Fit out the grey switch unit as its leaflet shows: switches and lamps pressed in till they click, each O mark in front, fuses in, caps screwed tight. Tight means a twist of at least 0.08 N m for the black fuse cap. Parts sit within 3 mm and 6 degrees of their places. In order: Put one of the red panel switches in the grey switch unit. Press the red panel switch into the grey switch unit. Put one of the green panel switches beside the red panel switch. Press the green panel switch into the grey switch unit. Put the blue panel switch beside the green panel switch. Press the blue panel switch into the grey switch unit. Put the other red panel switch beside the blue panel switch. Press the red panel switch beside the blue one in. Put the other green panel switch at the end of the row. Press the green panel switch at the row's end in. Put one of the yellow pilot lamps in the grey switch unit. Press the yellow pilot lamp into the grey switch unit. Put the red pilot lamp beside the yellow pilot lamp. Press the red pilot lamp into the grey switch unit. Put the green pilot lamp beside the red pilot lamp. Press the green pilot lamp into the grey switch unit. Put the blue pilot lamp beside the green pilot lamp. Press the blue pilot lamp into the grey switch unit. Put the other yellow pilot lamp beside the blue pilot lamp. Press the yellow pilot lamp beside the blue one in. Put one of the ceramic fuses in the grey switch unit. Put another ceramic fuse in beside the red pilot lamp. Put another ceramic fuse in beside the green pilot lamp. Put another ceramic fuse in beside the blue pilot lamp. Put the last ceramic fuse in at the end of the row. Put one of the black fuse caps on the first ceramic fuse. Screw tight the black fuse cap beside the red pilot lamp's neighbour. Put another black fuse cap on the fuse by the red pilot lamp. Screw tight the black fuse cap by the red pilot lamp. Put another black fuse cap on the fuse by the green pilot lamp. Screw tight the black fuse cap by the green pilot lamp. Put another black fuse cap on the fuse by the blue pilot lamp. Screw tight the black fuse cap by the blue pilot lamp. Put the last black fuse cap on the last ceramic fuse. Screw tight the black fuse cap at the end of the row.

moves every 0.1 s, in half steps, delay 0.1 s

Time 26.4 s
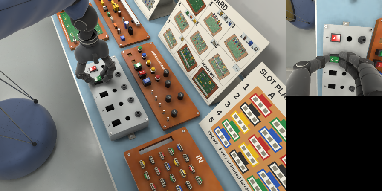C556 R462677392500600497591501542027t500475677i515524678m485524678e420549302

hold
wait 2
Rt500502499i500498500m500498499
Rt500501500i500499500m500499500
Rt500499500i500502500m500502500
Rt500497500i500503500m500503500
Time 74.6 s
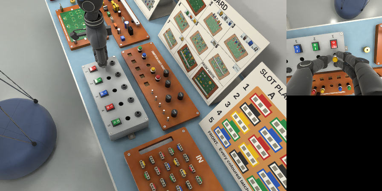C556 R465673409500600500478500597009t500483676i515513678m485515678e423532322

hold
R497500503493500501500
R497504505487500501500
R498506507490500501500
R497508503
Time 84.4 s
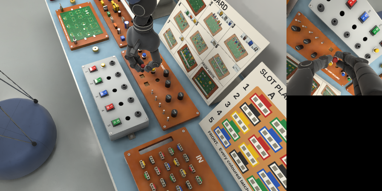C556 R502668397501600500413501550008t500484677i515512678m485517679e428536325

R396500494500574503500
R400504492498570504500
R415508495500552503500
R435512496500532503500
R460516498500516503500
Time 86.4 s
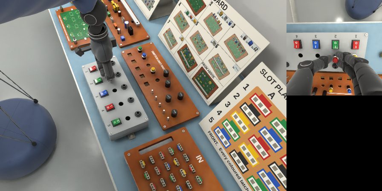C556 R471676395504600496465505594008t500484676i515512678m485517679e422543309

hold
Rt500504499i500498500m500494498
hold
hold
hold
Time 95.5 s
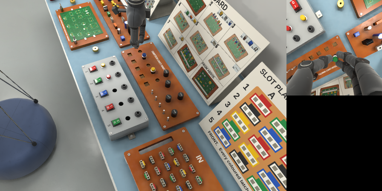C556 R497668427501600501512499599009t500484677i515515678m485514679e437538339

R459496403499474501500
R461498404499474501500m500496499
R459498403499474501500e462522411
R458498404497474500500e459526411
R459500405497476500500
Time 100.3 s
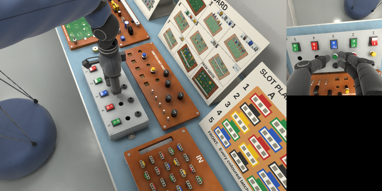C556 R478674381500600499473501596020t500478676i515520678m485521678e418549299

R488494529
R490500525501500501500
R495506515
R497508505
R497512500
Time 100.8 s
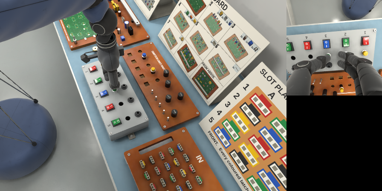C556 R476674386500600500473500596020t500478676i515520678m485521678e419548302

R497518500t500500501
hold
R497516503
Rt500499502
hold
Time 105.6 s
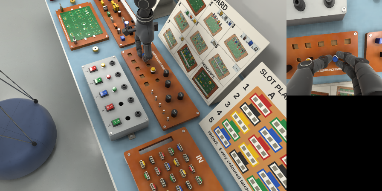C556 R506685428500600500475500597009t500483677i515515679m485515678e445544350

hold
Rt500504499
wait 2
R496484501e502508493
R496468501e496500490
R496444496e485482489
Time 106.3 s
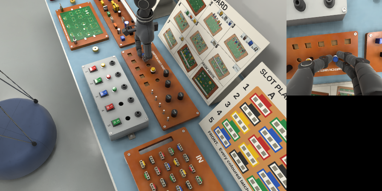C556 R505683427500600500475500597009t500484677i515516678m485515678e444544349

R492426488
R483426459500502500500
R472442429
R468468406t500504498i500497499
R465488400t500505498m500496499
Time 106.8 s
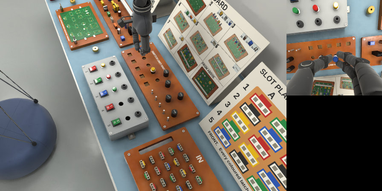C556 R502669419501600500476500597009t500484677i515516678m485515678e436538339

R464498399499502501500i500496499
R462498400
R461498398499502501500
R461498398499502501500
R461500398499502501500
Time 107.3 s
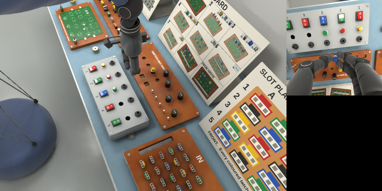C556 R493667389501600501477499597009t500484677i515515679m485515678e421543308

R464500401
R470504415
R474510432e469520456
R484516458e483500483
R490516480i500497499e494490502
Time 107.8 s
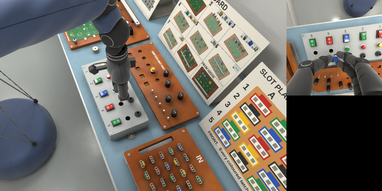C556 R485669367500600501477499597009t500484677i515515679m485515678e410550292

R495512494t500504499e502494506
R496508498
R497506497
R499502499500502500500t500504498m500497499
R499498501
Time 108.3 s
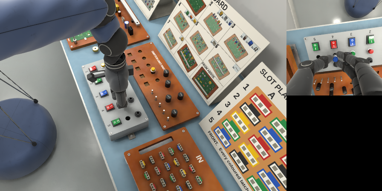C556 R485673365500600500477500597009t500484677i515515679m485515678e410549292

hold
hold
hold
hold
R499500501494500500500
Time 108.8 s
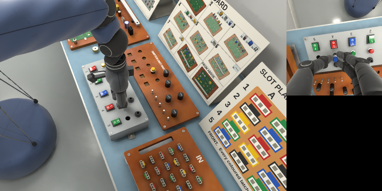C556 R485673365500600500478500598009t500484677i515515679m485515678e411549292

R498504504490500501500
R498506507
R498506504
R497508500500500500500
R499506499
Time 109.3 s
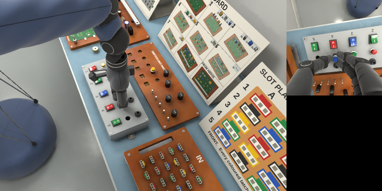C556 R485675366499600496478504598009t500484677i515515679m485515678e413546297

R497502500
hold
hold
hold
R499498501
hold
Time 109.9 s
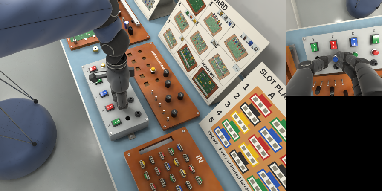C556 R485676365499600496478504597009t500484677i515515679m485515678e414547297

hold
hold
R497500500
R497504500t500503499i500498499
Rt500501500i500499500m500499500
Rt500499500i500501500m500501500
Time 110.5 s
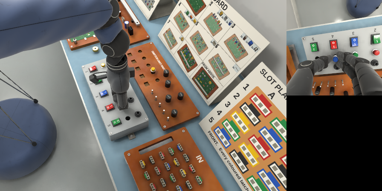C556 R485677365499600496478504597009t500484677i515515679m485515678e414548297

Rt500498500i500502500m500502500
Rt500497500i500504500m500504500
Rt500496500i500505500m500505500
Rt500496500
hold
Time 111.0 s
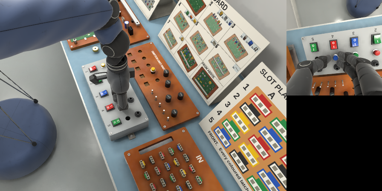C556 R485677365499600496478504597018t500480677i515520679m485519679e414548297

Ri500500499m500501499
hold
hold
R497486503501500499500
R497476505504500499500
R492478515507500499500
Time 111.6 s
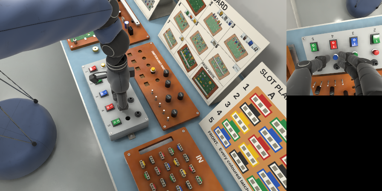C556 R485676366500600497478503598021t500478677i515520678m485521678e414547296

R490486525
R491494529503500500500
R494498527
R495504515
R496510504
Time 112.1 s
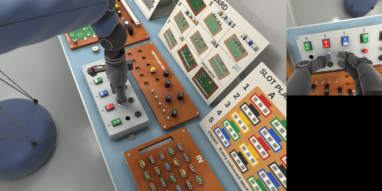C556 R484674372500600500478500598021t500478677i515520678m485521678e414547296

R494514500
R496520501
R496520501
R496518501503500500500
hold
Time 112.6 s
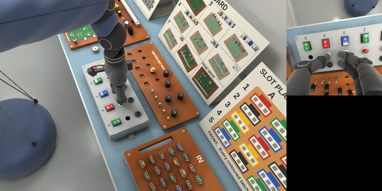C556 R484675372501600498478502598020t500478676i515520678m485521678e415547298

hold
Rt500500501
hold
hold
R496504501i500499500m500499500
R498492504t500502499i500498499m500498499
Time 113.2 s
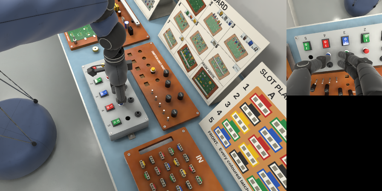C556 R484675372501600498478502598020t500478676i515520678m485521678e415547298

R514478522t500503499i500497499m500497499
R531468542t500503499
R550470563
R561484575t500497501i500502501m500502501
R567494579500502500500t500498501m500502501
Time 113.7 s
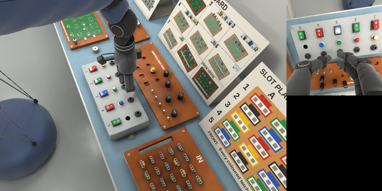C556 R494670384500600500478500598016t500480675i515518677m485519677e422541311

R569496581
R567496579
R565500576503502497500
R553510563
R538518546
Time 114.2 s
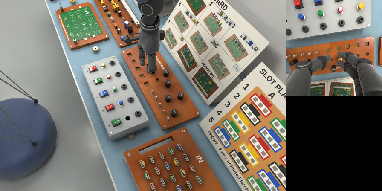C556 R511672404499600500480500598019t500479676i515520678m485520678e436539335

R521520524
R508520509
R500514503
R496508501
R496504501
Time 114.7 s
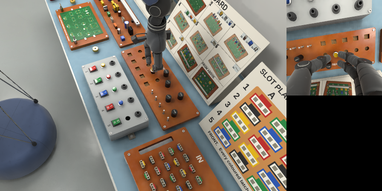C556 R515677408500600500480500598019t500479676i515520678m485520678e439542339

R497502500
hold
hold
hold
R497504503
R496512504
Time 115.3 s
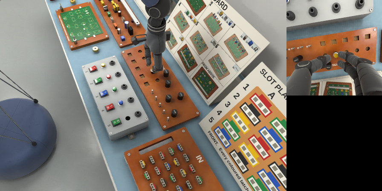C556 R515678408500600500480500598019t500479676i515520678m485520678e439542339

R494520502
R496522501499500499500
R497520500
R499516501
R497510500
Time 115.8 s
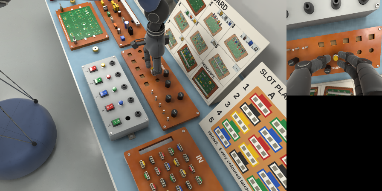C556 R514683408500600500480500598019t500479676i515520678m485520678e441545339

R497504500
hold
hold
Rt500503500i500496500m500496500
Rt500504500
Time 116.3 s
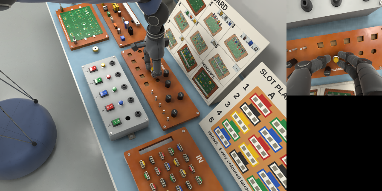C556 R514685408500600500480500598019t500479676i515520678m485520678e442546339

Rt500504500i500495500m500495500
Rt500504500i500495500m500495500
Rt500504500i500495500m500495500
Rt500500501i500499500m500499500
Rt500503499i500498499m500498499
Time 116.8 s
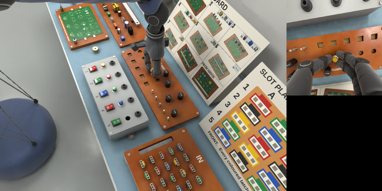C556 R514685408500600500480500598010t500483677i515514678m485515678e442546339

Rt500504498
Rt500506498i500496499m500496499
hold
hold
R496484501m500495498
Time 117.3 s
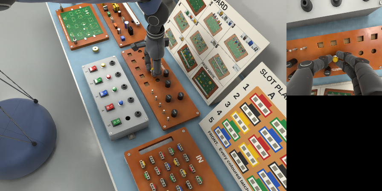C556 R514685408500600500480500598009t500484677i515514678m485515678e442546339

R496470501
R496446498
R491430490
R481428463500498500500
R471442434
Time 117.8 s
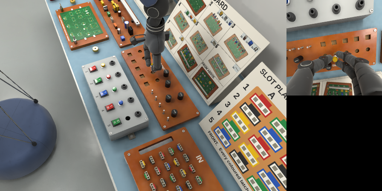C556 R513673406501600500480500598008t500484677i515514678m485514678e436539335

R464466414500498503500
R459484405499496501500
R458496404499496501500
R458498404
R458498404499496501500
